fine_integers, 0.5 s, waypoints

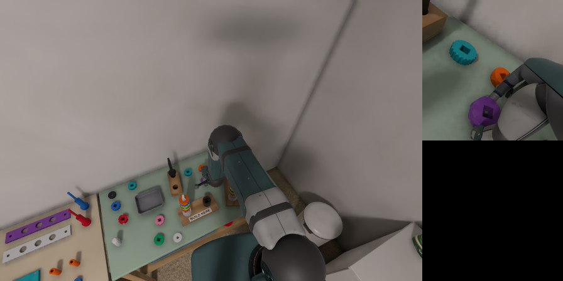R 567 134 17, -1 10 -100, 100 9 0, 26, tips 15 18 124, 15 74 125, 7 44 64. Base. Camera 15 164 1055, 62 -8 -78, -12 -99 0
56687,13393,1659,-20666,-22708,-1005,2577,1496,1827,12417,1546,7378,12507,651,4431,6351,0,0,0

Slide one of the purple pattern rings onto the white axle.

56567,13154,1543,-23010,-16853,-4822,1062,1646,2883,12214,1647,6403,12328,651,4508,6300,-3,0,-5
